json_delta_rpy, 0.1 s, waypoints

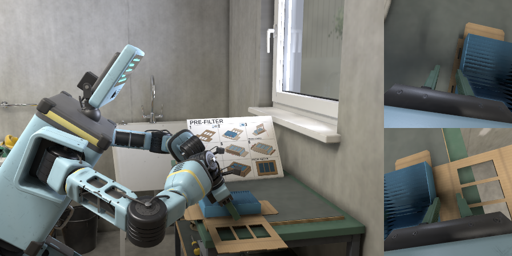R 620 -215 806, 52 5 -85, -1 -100 -6, 39. L 619 -28 815, 52 7 -85, 0 -100 -8, 39. Base. Camera 311 -1313 1294, 15 97 -17, 99 -16 -1

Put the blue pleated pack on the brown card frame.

{"right": {"position": {"x": -0.5, "y": 4.6, "z": -6.0}, "rotation": {"roll": 0.5, "pitch": -0.2, "yaw": 0.2}, "grip": 0.36}, "left": {"position": {"x": -1.5, "y": -4.5, "z": -5.0}, "rotation": {"roll": -0.6, "pitch": 0.0, "yaw": -0.5}, "grip": 0.36}, "base": {"forward": -0.1, "left": 0.5, "turn_left": 0.0}}
